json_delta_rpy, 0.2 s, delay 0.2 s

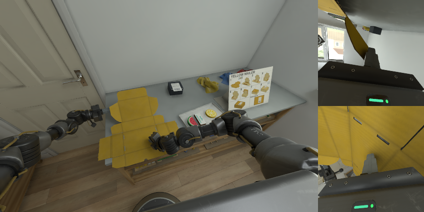R 475 -30 836, 55 42 -72, -54 -49 -69, 0. L 699 197 940, 32 -93 -17, 95 33 0, 0. Base. Head -11 46. Camera 127 -15 1513, 68 -13 -72, -19 -98 0

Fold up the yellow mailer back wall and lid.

{"left": {"position": {"x": -17.9, "y": -12.6, "z": 5.0}, "rotation": {"roll": -3.6, "pitch": 5.6, "yaw": -2.4}}}
